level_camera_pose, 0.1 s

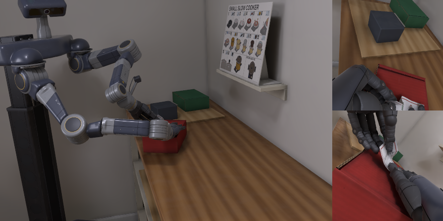R -18 543 1361, 11 90 43, 23 -44 87, 28, tips 56 106 72, 27 143 98, 4 154 101, -18 143 100, -39 121 88. L -69 454 1449, 78 62 -6, 16 -29 -94, 0, tips 15 -42 124, 22 -50 125, 4 -49 123, -13 -48 121, -28 -49 109. Base. Camera 1421, -2 28 96, 100 6 0
R495636590511590543523456587028t500500500i500500500m500500500r500500500l500500500 L483613612578562494516471406000t500500500i500500500m500500500r500500500l500500500 B500500500

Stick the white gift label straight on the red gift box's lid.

R495640590511591541523458588029t501498503i499501498r500502497l500502497 Lt503488496i498511495m501502499
